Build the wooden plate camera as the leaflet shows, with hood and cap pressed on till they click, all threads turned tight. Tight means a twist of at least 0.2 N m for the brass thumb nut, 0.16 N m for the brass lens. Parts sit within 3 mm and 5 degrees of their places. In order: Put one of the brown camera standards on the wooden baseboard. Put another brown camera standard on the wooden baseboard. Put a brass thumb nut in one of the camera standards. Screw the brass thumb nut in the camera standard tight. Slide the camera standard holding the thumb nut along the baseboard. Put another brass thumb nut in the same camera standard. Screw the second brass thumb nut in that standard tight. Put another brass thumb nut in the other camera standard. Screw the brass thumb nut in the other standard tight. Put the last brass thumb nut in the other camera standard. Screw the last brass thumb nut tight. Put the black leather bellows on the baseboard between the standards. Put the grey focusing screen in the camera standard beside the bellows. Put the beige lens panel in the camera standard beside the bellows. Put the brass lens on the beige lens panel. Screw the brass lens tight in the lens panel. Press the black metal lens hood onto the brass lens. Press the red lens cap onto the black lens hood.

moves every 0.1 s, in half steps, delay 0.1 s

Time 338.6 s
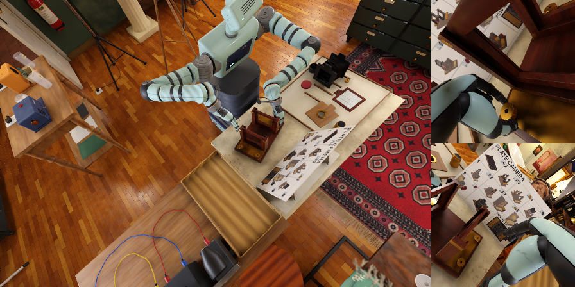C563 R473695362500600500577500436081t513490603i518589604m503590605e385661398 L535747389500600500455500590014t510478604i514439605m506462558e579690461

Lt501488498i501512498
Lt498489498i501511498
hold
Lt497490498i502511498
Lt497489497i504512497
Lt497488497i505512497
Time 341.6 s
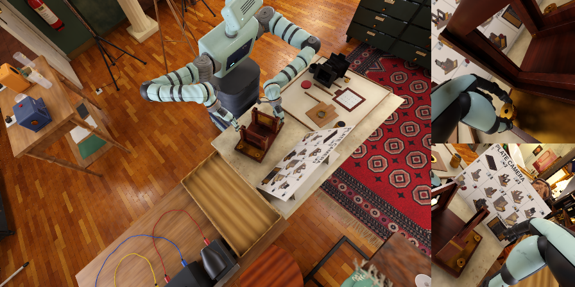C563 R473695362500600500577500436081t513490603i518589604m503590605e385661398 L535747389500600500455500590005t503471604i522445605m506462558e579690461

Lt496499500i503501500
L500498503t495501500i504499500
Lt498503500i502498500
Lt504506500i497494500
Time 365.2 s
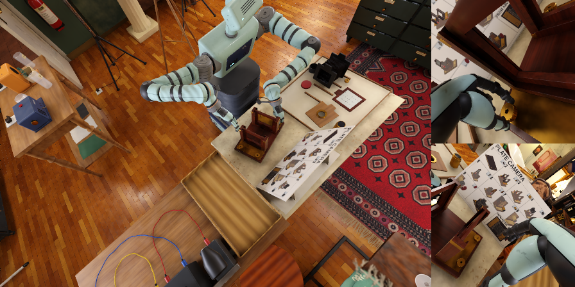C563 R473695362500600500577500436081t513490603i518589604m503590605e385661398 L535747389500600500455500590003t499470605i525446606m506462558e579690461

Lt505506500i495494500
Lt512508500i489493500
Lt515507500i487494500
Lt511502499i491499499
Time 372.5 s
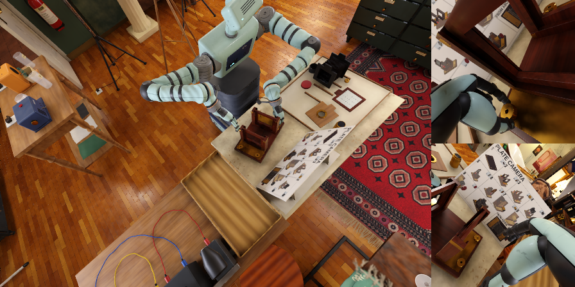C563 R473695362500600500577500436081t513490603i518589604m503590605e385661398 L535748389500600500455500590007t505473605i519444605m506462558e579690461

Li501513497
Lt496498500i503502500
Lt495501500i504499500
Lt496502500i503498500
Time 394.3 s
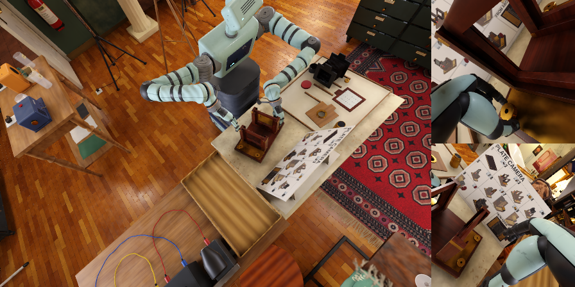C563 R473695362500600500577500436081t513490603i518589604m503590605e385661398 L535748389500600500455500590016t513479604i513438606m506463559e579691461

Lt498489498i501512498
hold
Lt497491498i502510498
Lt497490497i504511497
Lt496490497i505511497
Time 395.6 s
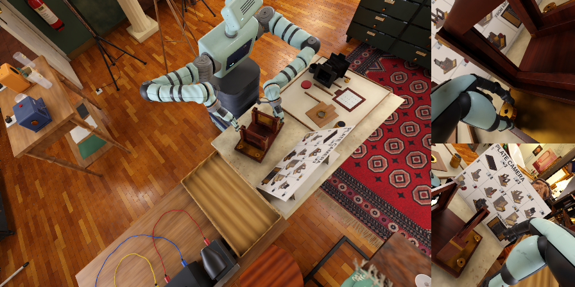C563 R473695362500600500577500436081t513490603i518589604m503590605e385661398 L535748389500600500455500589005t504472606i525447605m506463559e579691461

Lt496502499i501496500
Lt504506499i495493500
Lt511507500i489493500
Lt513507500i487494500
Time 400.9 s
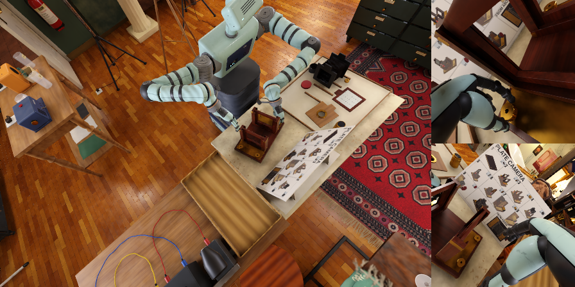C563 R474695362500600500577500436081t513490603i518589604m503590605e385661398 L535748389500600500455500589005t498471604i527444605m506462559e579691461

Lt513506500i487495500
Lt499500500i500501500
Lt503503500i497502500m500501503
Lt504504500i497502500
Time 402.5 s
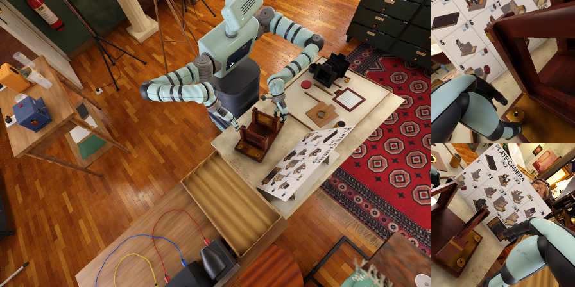C563 R473695362500600500577500436081t513490603i518589604m503590605e385661398 L537743390480596484436500577020t513484605i513438606m505464562e585693467

L502498504499498502500
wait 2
Lt500501500i500499500
Lt500505501i500494501m500500507
Lt500514501i501486501m499491525
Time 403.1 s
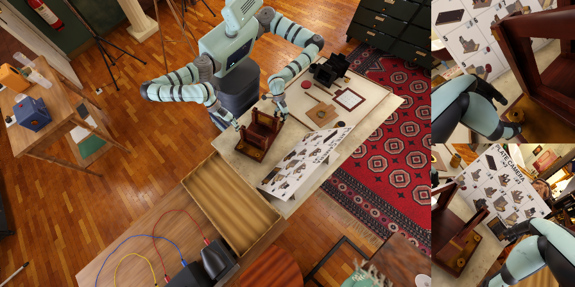C563 R473695362500600500577500436081t513490603i518589604m503590605e385661398 L537743390477595480434499575021t513484605i513437606m505464562e586694468

Lt500522499i504480499m499468539
Lt500521498i504481498m498449534
Lt500515497i506487497m501460518
Lm502476502
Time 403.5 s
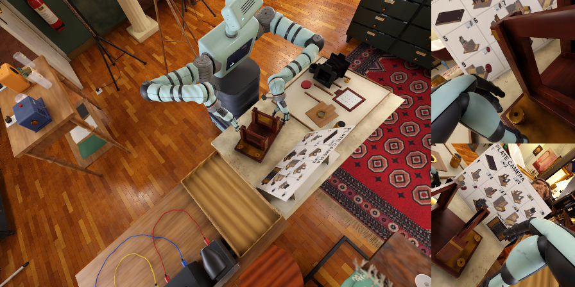C563 R473695362500600500577500436081t513490603i518589604m503590605e385661398 L537743390477595480434499575064t513503605i516417606m503437602e586694468

Lm502490499
Lt500501500
hold
hold
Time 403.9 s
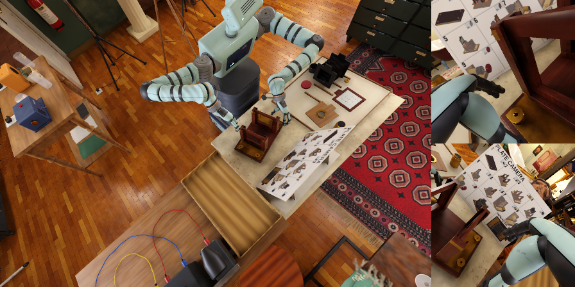C563 R473695362500600500577500436081t513490603i518589604m503590605e385661398 L537743390477595480434499575081t512511603i520414605m505412605e586694468

hold
L496516499498500499500t500496501i500502500m500505500
L491532496t500490501i500508500m500510500
L492522497t500489501i500509499m500512500
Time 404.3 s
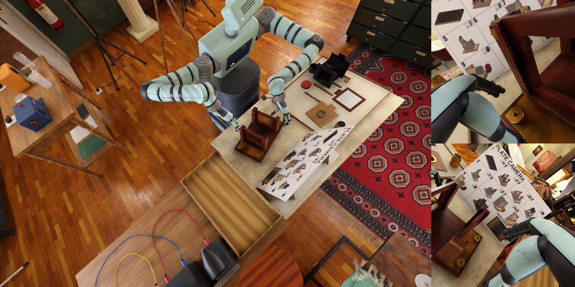C563 R473695362500600500577500436081t513490603i518589604m503590605e385661398 L537745390477595480434500575081t513510603i520416606m505412605e585696468

Lt500487500i500506499m500512500
L500498503t500488500i500507499m500512500
Lt500488500i500511500m500512500
Lt500487500i500511500m500512500
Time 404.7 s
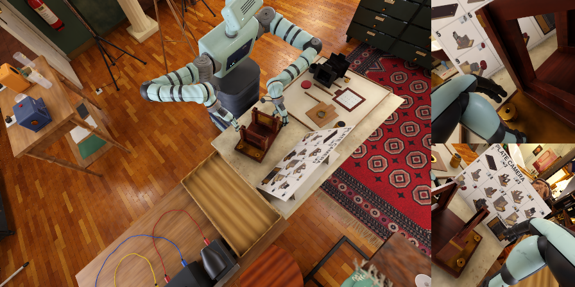C563 R473695362500600500577500436081t513490603i518589604m503590605e385661398 L536748389477595480434500575056t513495604i520426605m505427605e584698467

Lt500499500i500501500m500501500
Lt500495500i500501500m500502500
Lt500499500i500503500m500503500
Lt500493500i500511500m500509500
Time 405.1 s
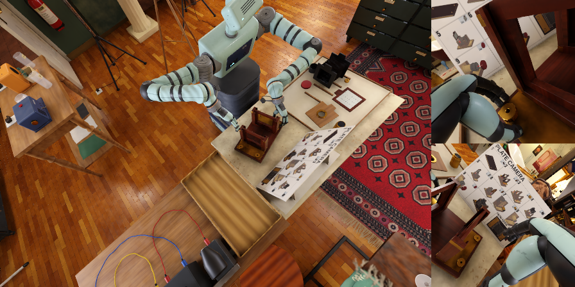C563 R473695362500600500577500436081t513490603i518589604m503590605e385661398 L536748389477595479434500575040t513487605i520433606m505435605e584698467

L500496503500502500500t500489500i500513500m500512500
Lt500488500i500511500m500500499
Lt500496499i500501499m500504498
hold
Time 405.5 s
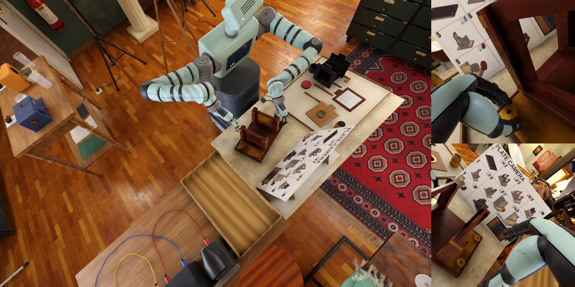C563 R474695362500600500577500436081t513490603i518589604m503590605e385661398 L536748389477595480434500575024t513478605i520445606m505438607e585698467

Lt501492497i499505498m500511498
Lt501493498
hold
Lt501492499
Lt501490498
hold
Lt501488497i499505499m499511497
hold
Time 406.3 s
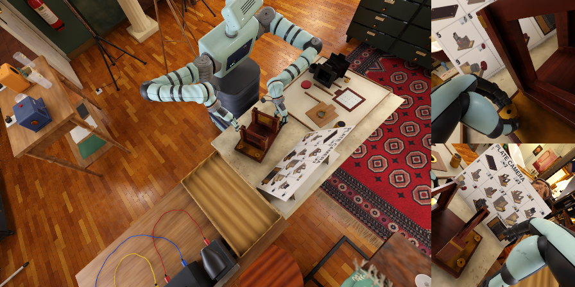C563 R473695362500600500577500436081t513490603i518589604m503590605e385661398 L536748389477595479434501575022t513477604i520446605m505439606e584698467

Lt501486496i499507498m499512496
L499500504499502502500
L499500504499508502500t502484495i499507498m500514496
L499500504502516501500
L500498503502522501500t501482495i499508498m500514496
L499498502502526501500
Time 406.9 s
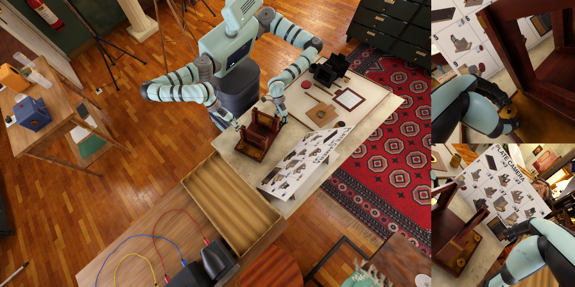C563 R474695362500600500577500436081t513490603i518589604m503590605e385661398 L536748389476595480439501579022t514477604i520446605m505439606e586698469

L499498502500528500500t500482494i499510497m500511497e512494511
L502498501499528502500t500481493i498512496m500507498
L502498501499528502500t499480492m500508497
L499496502500528500500t498478492i498513496
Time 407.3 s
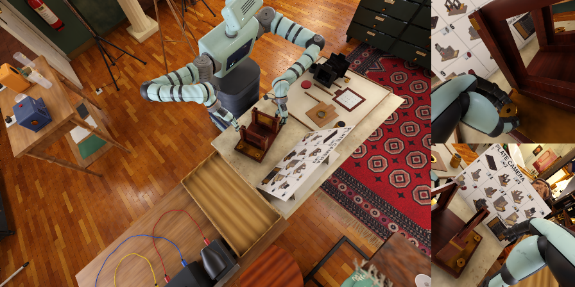C563 R474695362500600500577500436081t513490603i518589604m503590605e385661398 L536748389473595486456501590017t515476604i520445605m505447604e588697471

L499496502500528500500
L499498502500526500500t498477491i498514495m500508497
L500498503502524501500t498475490
L500496503500520500500t497474489i498515495m500509497
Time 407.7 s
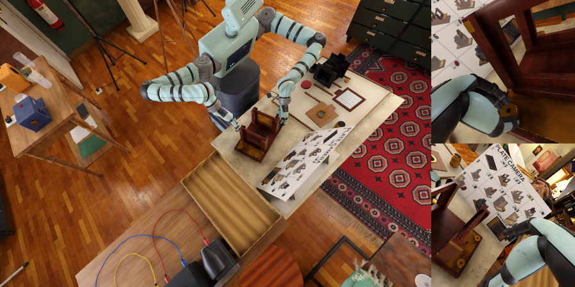C563 R474695362500600500577500436081t513490603i518589604m503590605e385661398 L536748389471595491473501596017t516476604i520446605m505447604e590696473

hold
Lt500473488i498516494
Li498517493m499509496
Lt503473488i498518493
Lt503472487
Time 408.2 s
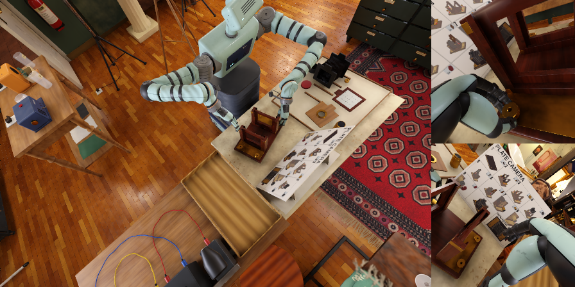C563 R474695362500600500577500436081t513490603i518589604m503590605e385661398 L536748389470595494483501599015t511474604i520445605m505448604e590695474

Lt503473488
hold
Lt503477491i496516495m500506498
Lt501489497i498507498m500503499
Lt500501500i501500500m500499500
Li501499500
Lt500501500i501499500m500498500
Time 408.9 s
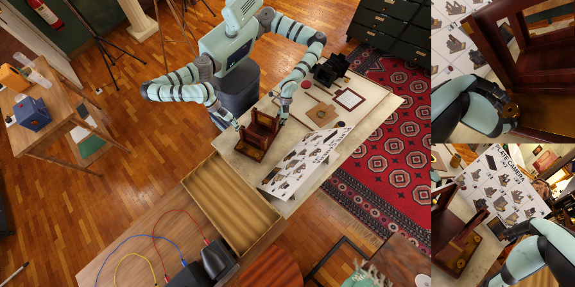C563 R473695362500600500577500436081t513490603i518589604m503590605e385661398 L536748389470595494484501599018t512476604i521444606m504448604e590695474

Lt500501500i500498500m500498500
Lt500503500i500496500m500496500
Lt500506500i499496500m500493501
Lt501505500i499498500m501494501
Lt501503500
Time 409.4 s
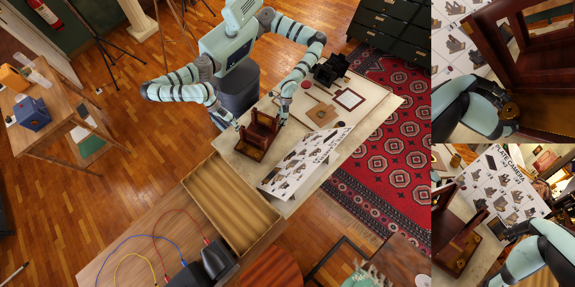C563 R473695362500600500577500436081t513490603i518589604m503590605e385661398 L536748389470595494484501599027t512480604i521439606m504442605e590695474

hold
Li499500499m501498500
hold
Li499500500m500498501
hold
Lm500500501
hold
L499500502
hold
Lm500499500
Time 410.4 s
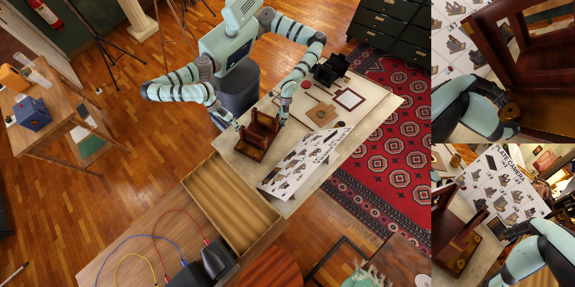C563 R473695362500600500577500436081t513490603i518589604m503590605e385661398 L536748389470595494484501599030t512482604i520439606m506440605e590695474

L498500503502502501500
hold
hold
L498500503500484500500
L496500505500468500500
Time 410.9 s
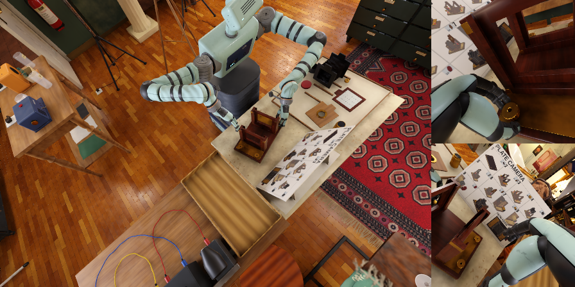C563 R474695362500600500577500436081t513490603i518589604m503590605e385661398 L536748389470595495484500599030t512482604i520439606m506440605e590695473

L498500506500462500500m499499501
L499500504500462500500
L498500503500462500500
L498500506500462500500
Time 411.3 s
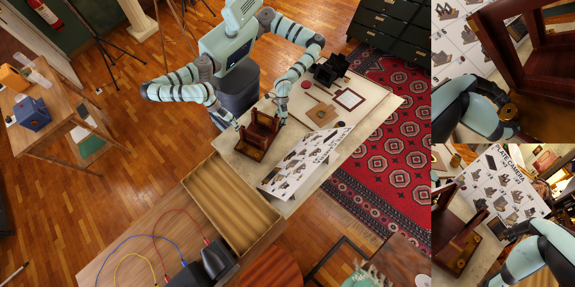C563 R473695362500600500577500436081t513490603i518589604m503590605e385661398 L536748389472595487460501591031t512482604i520439606m506439605e588697472

L498500506500464500500e481500478
L498500503500468500500m499501500
L498500503500480500500
hold
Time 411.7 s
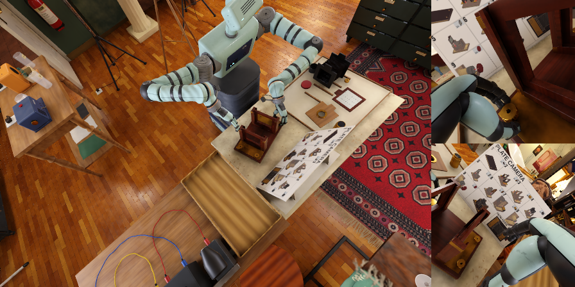C563 R473695362500600500577500436081t513490603i518589604m503590605e385661398 L535748389476595480437501578031t512482604i520439606m505438605e585697468

Lm500501500
hold
Lt500498500i500503500m500503500
Lt500492500i500506500m500508500
Lt500491500m500510500
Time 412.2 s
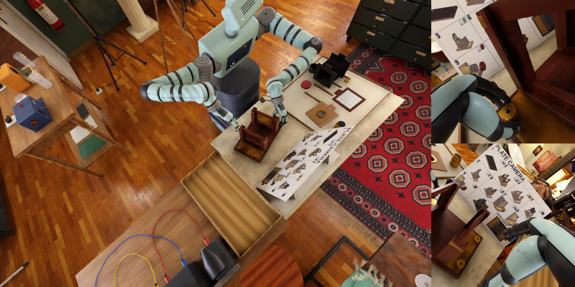C563 R474695362500600500577500436081t513490603i518589604m503590605e385661398 L535748389477595479435501576031t512482604i520439606m505439605e584697467

Lt500496501i500506500m500506500
Lt500502500i500501499m500506499
Lt501492498i500505499m500505498
Lt503476491i498512496m499512495
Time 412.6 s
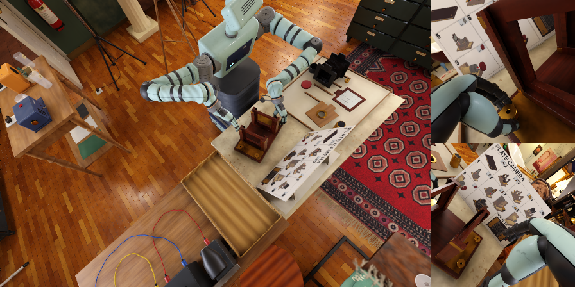C563 R473695362500600500577500436081t513490603i518589604m503590605e385661398 L535748389477595479435501576022t512478605i520444605m506444606e584697467

Lt505463482i497519493m499518491
Lt506461478i497521491m499519490
L500498503i497523491
Lt506466482i497520492m496517492
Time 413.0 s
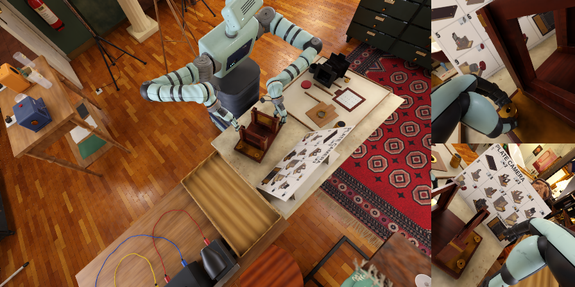C563 R474695362500600500577500436081t513490603i518589604m503590605e385661398 L536748389477595479434501576016t512475604i521446605m510446604e584697467

Lt506465481m494517492
Lt505468484i496518493m495516493
Lt504475489i498515495m499512495
Lt504479492i499513495m501509497
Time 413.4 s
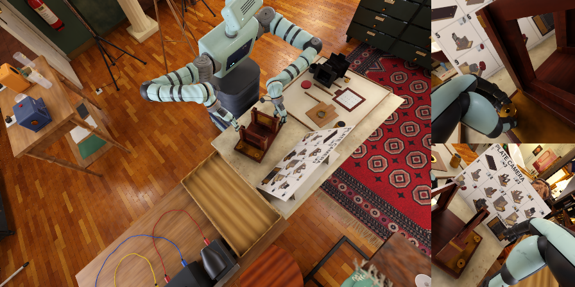C563 R473695362500600500577500436081t513490603i518589604m503590605e385661398 L535748389477595479435501576016t512475604i520445606m504448604e584697467

Lt504478491i498514495
Lt503477491i498515495
hold
Lt503475490
L499498502500508500500m500509497
L500498500500516500500
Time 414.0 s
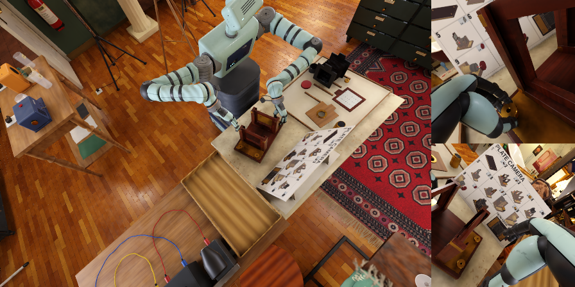C563 R474695362500600500577500436081t513490603i518589604m503590605e385661398 L535748389477595479434501576016t513475604i521445606m504447604e584697467

L500498500502524501500i497516494
L500498500502528501500
L500498500499530502500
L499498502499530502500t501477491i497514495m501507498
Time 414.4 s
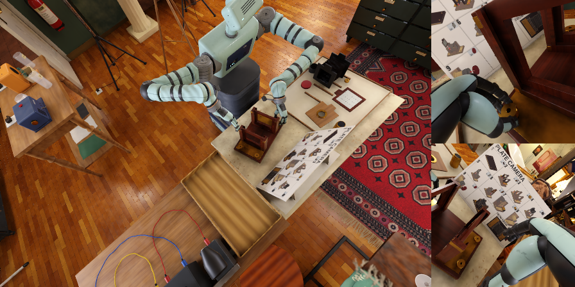C563 R474695362500600500577500436081t513490603i518589604m503590605e385661398 L535748389474595484448500585016t514475604i521446605m504448604e587697469

L499498502500530500500t500478492i498513496m501505498
L499498502500530500500t499475490i498515495m501507498
L499498502500528500500t498472488i498516494m501508497
L497496500499524502500
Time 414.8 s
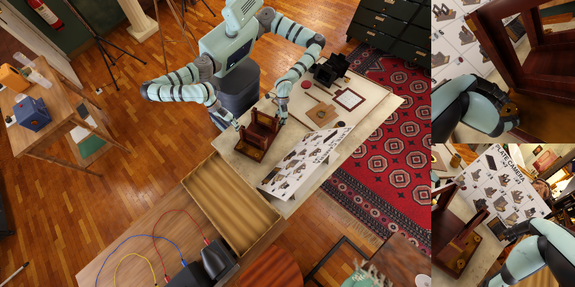C563 R474695362500600500577500436081t513490603i518589604m503590605e385661398 L536748389471595490468500595016t517475604i520445605m504448604e589697472

L497496500499516502500
L498496503t496473488m500507498
hold
hold
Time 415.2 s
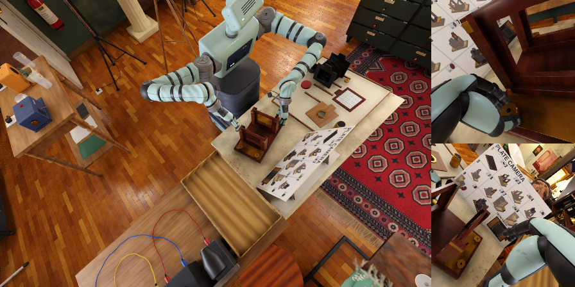C563 R474695362500600500577500436081t513490603i518589604m503590605e384661398 L536748389470595493479501598016t518475604i520446605m505448604e590696473

Lt496486496i499508498m500504499
Lt501500500i501500500m501500500
Lt500501500i500499500m501499500
Lt500501500i500499500m501498500
Lt499502500i499498500m500498500
Lt499502500i500498500m500497500
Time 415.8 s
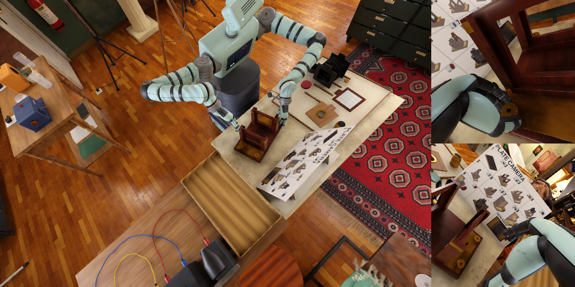C563 R474695362500600500577500436081t513490603i518589604m503590605e384661398 L536748389470595493479501598020t518477604i521444606m505447604e590696473

Lt497505500i500495500m500494501
Lt496504500i500497500m501493501
Lm501493501
Lt497501500
